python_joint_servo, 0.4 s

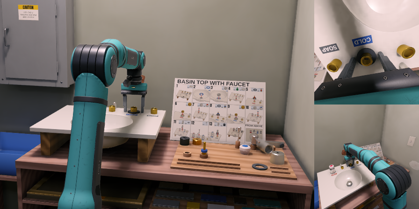R joints 10 12 86 0 82 -3, 775 -125 952, 0 0 -100, 13 99 0, 67. Base. Camera -841 -192 1328, 98 -2 -21, -2 -100 3
arm.servo_j([0.174, 0.216, 1.494, 0.001, 1.426, -0.047])
arm.gripper.move(0.067)
base.move(0.000, 0.000, 0.000)

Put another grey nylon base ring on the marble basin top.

arm.servo_j([0.174, 0.215, 1.471, 0.002, 1.451, -0.048])
arm.gripper.move(0.068)
